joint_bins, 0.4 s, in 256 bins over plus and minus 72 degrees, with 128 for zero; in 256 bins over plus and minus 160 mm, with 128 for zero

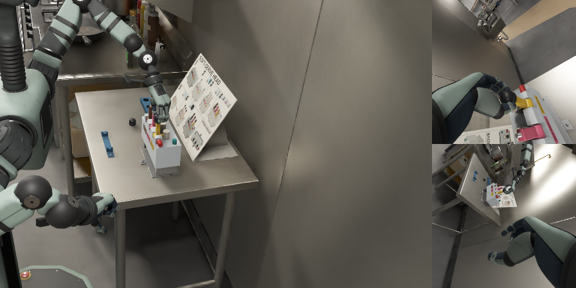R joints 129 104 90 112 83 -42 -139, 341 -383 1118, 34 16 -93, 30 91 27, 28, tips 13 11 104, 13 67 106, 5 37 62, -8 34 55. L joints 156 34 15 117 6 -24 -65, 465 170 1081, 0 1 -100, -55 83 1, 20, tips 13 -24 104, 20 -57 105, 3 -56 105, -8 -36 47. Torso joints 765. Base. Camera 435 -1265 1954, 14 82 -56, 99 -10 10

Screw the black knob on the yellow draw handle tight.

128 128 128 128 128 128 128 91 128 128 128 128 128 128 128 128 128 128 128 128 106 115 129 92 103 65 72 15 128 127 128 128 128 128 128 128 128 128 127 128 128 128 128 128
